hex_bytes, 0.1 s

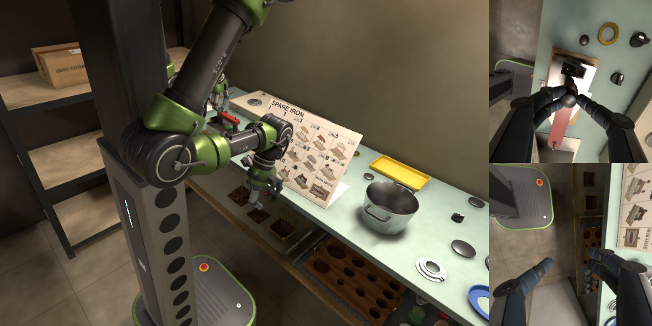R 96 611 668, 22 95 22, 67 -31 67, 49, tips 0 -34 146, 12 32 147, -12 32 147. L -89 631 1324, 0 100 0, 60 0 80, 15, tips 0 16 145, 12 -14 146, -12 -17 146. Base. Camera 775, 3 59 81, 100 -4 0

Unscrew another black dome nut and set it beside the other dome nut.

8008008008008008009B78008008008008008008008008007FA7FB7FD8097F8A26DCB8008118018007E88028007E8802800800800
